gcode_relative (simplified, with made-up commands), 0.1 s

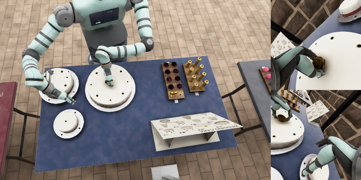R 550 -364 194, -7 11 -99, 81 59 1, 81, tips 13 -10 103, 18 89 104, 3 90 105. L 492 -107 110, 0 0 -100, -100 -1 0, 40, tips 13 -13 105, 17 -65 105, 4 -65 105. Base. Camera 991 -172 1117, -35 19 -92, 37 93 5

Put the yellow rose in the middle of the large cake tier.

T2 G91 G1 X0.0 Y0.0 Z0.0 A0.0 B0.0 C0.0 S41.7
T2 M100 (thumb) 0.0 2.2 0.0
T2 M100 (index) 0.1 -1.9 -0.1
T2 M100 (middle) 0.0 -1.3 -0.1
